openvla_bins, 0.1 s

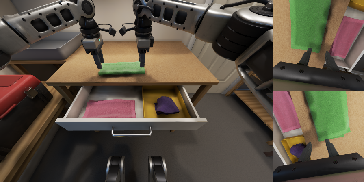R 27 -147 462, 0 68 73, -5 -73 68, 45. L -180 -140 457, 0 68 73, 5 73 -68, 45. Base. Head 0 47. Camera 424, 0 -68 -73

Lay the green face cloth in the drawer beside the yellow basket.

127 133 137 128 127 127 121 127 135 135 128 127 127 104 128 128 128 128 128
